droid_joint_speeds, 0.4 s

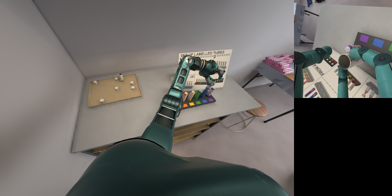R joints 43 58 56 -77 -74 -117, 407 -579 203, -28 -65 -71, 28 65 -70, 35, tips 0 -31 152, 19 11 153, -20 12 153. Torso joints 605. Base. Head -18 53. Camera 100 -24 641, 56 -19 -80, -32 -95 0

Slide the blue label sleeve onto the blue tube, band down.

[0.00, -0.04, -0.03, -0.02, 0.01, 0.07, 0.86, 0.000, 0.000, 0.000, 0.000, 0.000, 0.000, 0.000, 0.000, 0.000, 0.000, 0.000, 0.000, 0.000, 0.00, 0.00]
